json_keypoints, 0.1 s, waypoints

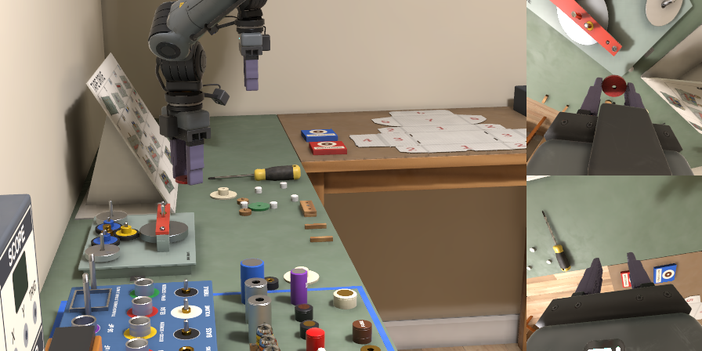R 143 -229 182, 0 0 -100, 1 -100 0, 46. L 294 272 103, 0 0 -100, 51 -86 0, 43. Base. Camera 267 1793 526, -7 -96 -27, -100 8 -2
{"right": {"points": [143.8, -229.1, 302.1, 143.0, -196.4, 182.1, 143.7, -262.2, 182.2]}, "left": {"points": [293.6, 272.0, 223.0, 309.5, 244.6, 103.1, 277.8, 298.6, 102.9]}, "base": [0.0, 0.0, 0.000]}

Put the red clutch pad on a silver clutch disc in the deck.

{"right": {"points": [144.1, -229.2, 301.8, 143.6, -196.5, 181.8, 143.7, -262.3, 181.9]}, "left": {"points": [338.0, 334.5, 223.1, 351.2, 311.1, 103.2, 324.9, 357.2, 103.0]}, "base": [0.3, -0.5, 0.000]}
